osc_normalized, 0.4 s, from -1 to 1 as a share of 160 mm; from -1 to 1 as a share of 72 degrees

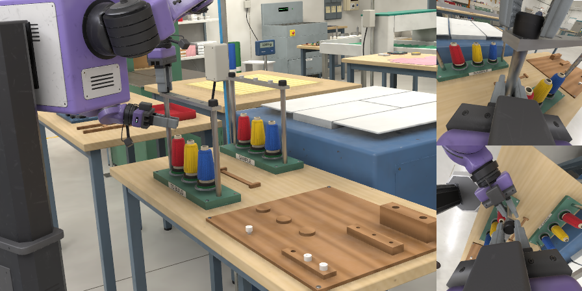R 524 85 280, 0 0 -100, 97 23 0, 24. L 533 68 168, 50 -84 -22, -86 -51 0, 20. Base. Camera -784 -1088 534, 77 58 -25, 59 -81 -6

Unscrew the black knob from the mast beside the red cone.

[-0.001, 0.006, 0.001, 0.001, 0.005, 0.651, 1.00, 0.000, 0.000, 0.000, 0.000, 0.000, 0.000, 1.00, 0.000, 0.000, 0.000]
